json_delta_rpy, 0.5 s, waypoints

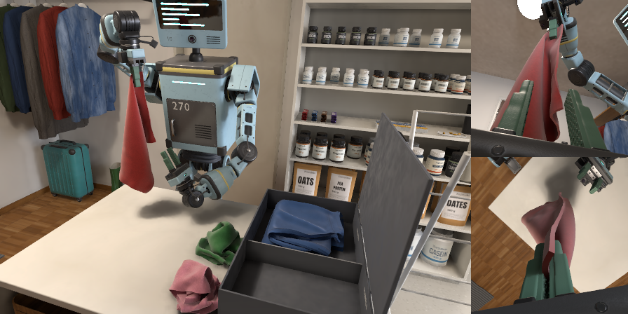R 466 -32 1315, -8 5 -100, 51 86 0, 3. L 472 87 1064, 0 -50 86, -100 0 0, 35. Base. Camera 1453 667 1467, -90 -28 -35, -31 95 4

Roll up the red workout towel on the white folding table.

{"right": {"position": {"x": -0.2, "y": 0.0, "z": 0.3}, "rotation": {"roll": 0.0, "pitch": 0.0, "yaw": 0.2}, "grip": 0.00}, "base": {"forward": 0.0, "left": -0.1, "turn_left": 0.0}}
